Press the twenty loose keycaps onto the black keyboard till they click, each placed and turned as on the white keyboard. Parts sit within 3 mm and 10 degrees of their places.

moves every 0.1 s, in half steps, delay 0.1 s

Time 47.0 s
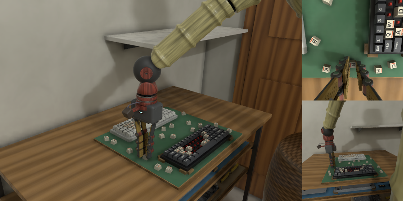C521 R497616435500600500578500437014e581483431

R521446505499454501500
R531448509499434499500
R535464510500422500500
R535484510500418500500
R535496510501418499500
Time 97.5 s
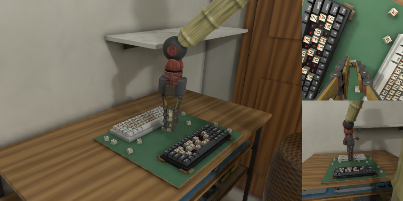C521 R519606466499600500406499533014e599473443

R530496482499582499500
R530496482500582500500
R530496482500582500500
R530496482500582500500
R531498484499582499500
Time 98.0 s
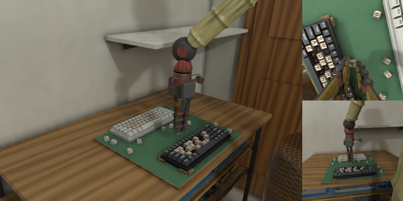C521 R527606461499600500452499588014e605470441

R531498484499582499500
R529496483499582499500
R530496482500582500500
R530496482500582500500
R530498482500580500500
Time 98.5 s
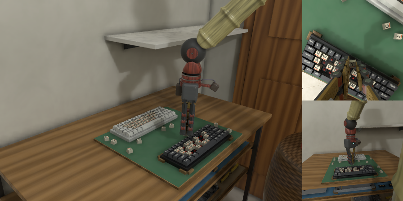C521 R534606457500600500522500597014e610468438

R527498485499576499500
R521506488499558499500
R513510493500536500500
R509508497500516500500
hold
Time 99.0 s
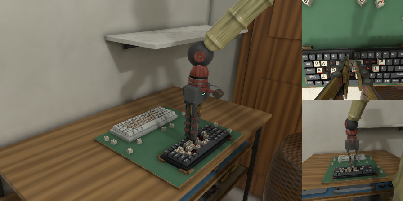C521 R538608454500600500567500574014e613467437

hold
hold
R501500499
R501504499500498500500
R504508499
R503508500
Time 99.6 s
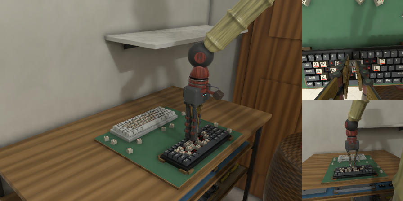C521 R539608454500600500567500574014e613467437

R503504500
R503500500501500501510
R503498500501500501504
R503498500500500500500
R501496499
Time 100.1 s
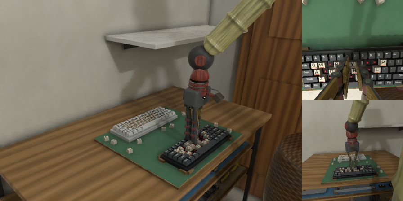C521 R539610454500600500567500575014e612468437

hold
hold
hold
hold
R503494500500500500489
R501492501500500500482
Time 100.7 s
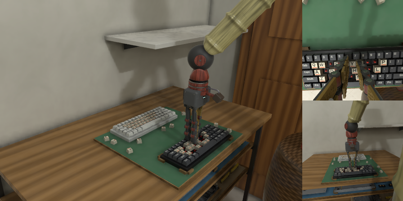C521 R539610454500600500567500575019e612468437

R501492501
hold
hold
R503498500
R503504500
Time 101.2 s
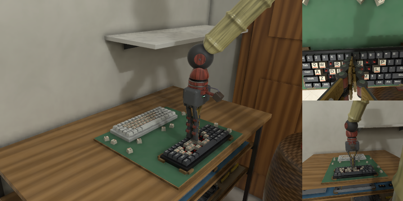C521 R539610454500600500567500575000e612467437

R503510500
R503516500
R501520499
R503522500
hold
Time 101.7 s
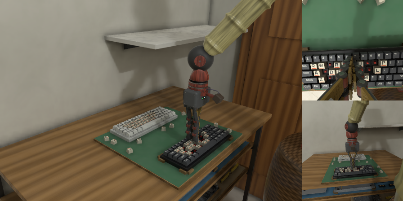C521 R539611454500600500567500575000e611468438

hold
R499498504500496500516
R491478514500490500500
R470474541500472500500
R452478566500454500500
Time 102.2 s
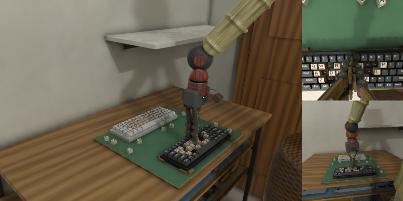C521 R537610455499600500564500577000e611468438

R438490582501442501500
R431496589503438503500
R432502591503436503500
R436508587503440503500
R452518566504454501500
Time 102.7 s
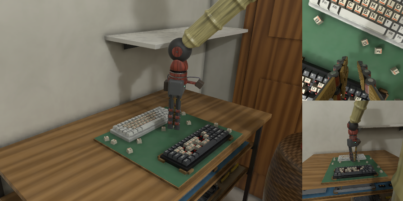C521 R522608475499600500521500598022e600473447

R471524539504472501500
R490518515501486501500
R499504504
R501496499501500501500
hold
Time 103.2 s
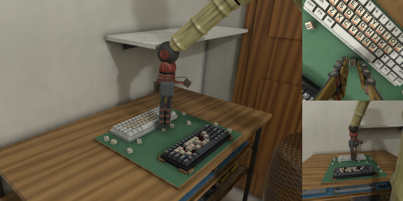C521 R514613485499600501497499600022e592479453

hold
R503504500500498500500
R503510500500496500500
R501514499
R501510499
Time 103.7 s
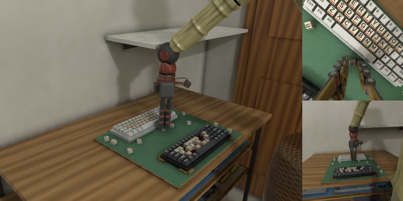C521 R514614485499600501496499600022e592479453

R501504499
R503500500
hold
R503496500501500501489
hold
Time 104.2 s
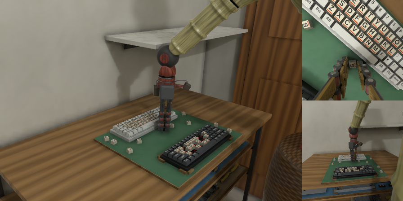C521 R514616485499600501496499600022e591480453

hold
hold
hold
hold
hold
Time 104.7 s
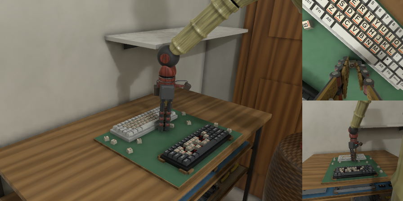C521 R514616485498600502496498600015e591480453

hold
R503498500500500500496
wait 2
R506480494499510501500
R512460486499524501500
R520444472499548501500
R530444459499570499500
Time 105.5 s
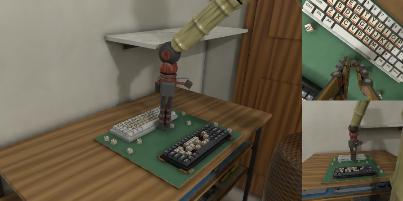C521 R515611483498600502507499600014e593478452

R535462452499584499500
R535484452497588500500
R535498452497588500500
R536498454496588499500
R535496452497588500500
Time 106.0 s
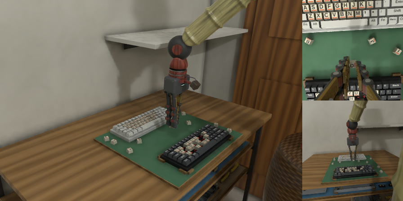C521 R523606472498600502573500568014e602472445

R536498451497588500500
R536496451497588500500
R536496451497590500500
R535496452499590499500
R535498452499588499500
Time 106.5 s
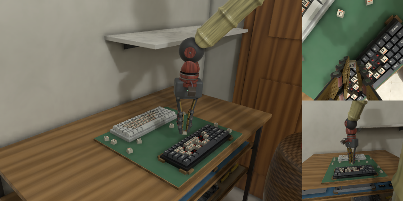C521 R532606459499600501600501497014e609468439

R535498452499586499500
R533498457497582500500
R526504466497562500500
R517510480499538499500
R509508492500518500500
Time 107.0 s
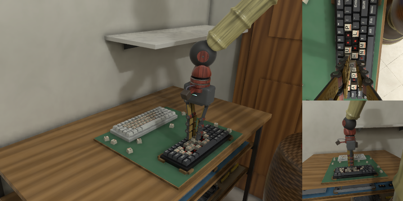C521 R539607449500600500577500436014e615466435

hold
hold
hold
R503500500500498500500
R503504500
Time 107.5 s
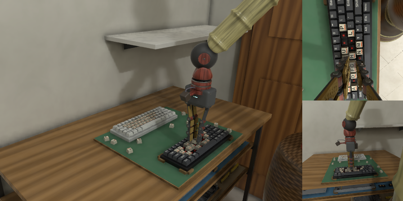C521 R540608448499600500574500433014e615466435

R503508500500498500500
R503508500
R503506500
R503502500500500500510
R501498499500500500504
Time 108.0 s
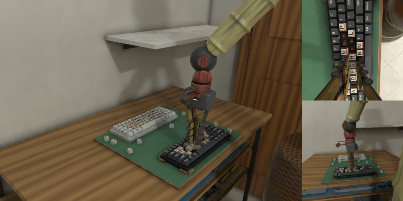C521 R540610448500600500575500434014e613467435

hold
hold
hold
hold
hold
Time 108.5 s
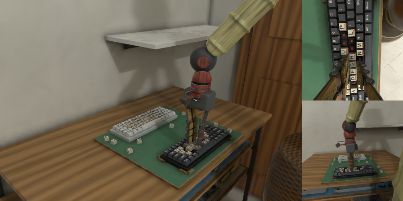C521 R540610448500600500575500434019e613467435

hold
R503494500500500500489
R503492500500500500482
hold
hold
hold
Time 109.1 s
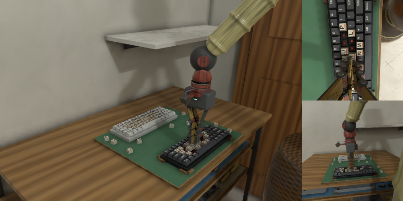C521 R540610448500600500575500434000e614467435

hold
R501502499
R503510500
R503518500
R503520500
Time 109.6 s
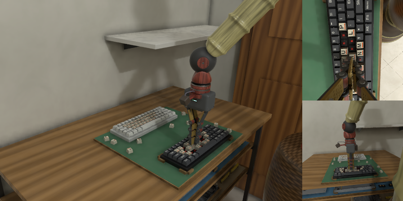C521 R540611448500600500575500434000e613467435

R503522500
hold
hold
R503498506500496500516
R504478518500490500500
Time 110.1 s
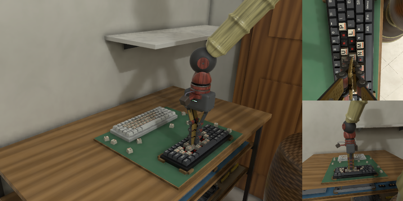C521 R539611448500600500575500434000e612468435

R506474552500472500500
R507476585500454503500
R510488608500442503500
R507496616501438501500
R507502619501436499500
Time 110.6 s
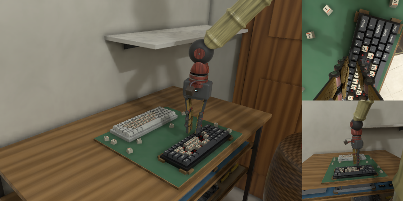C521 R540607466499600499593500463022e614467440

R505506620503434500500
R507516619503434500500
R508522612503440500500
R506520584503454500500
R503510552501470501500
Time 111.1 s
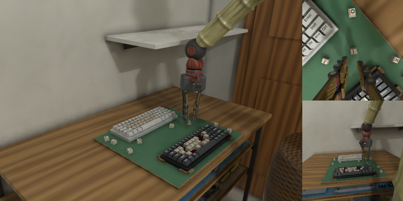C521 R542612496500600499599500516022e608472454

R502502523
R503498506503496500500
hold
hold
R503504500501498501500
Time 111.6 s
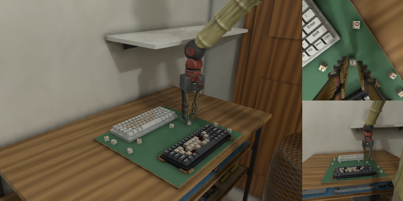C521 R542613500500600500597500526022e607473457

R503510500
R503512500500498500500
R503508500
R503504500
hold
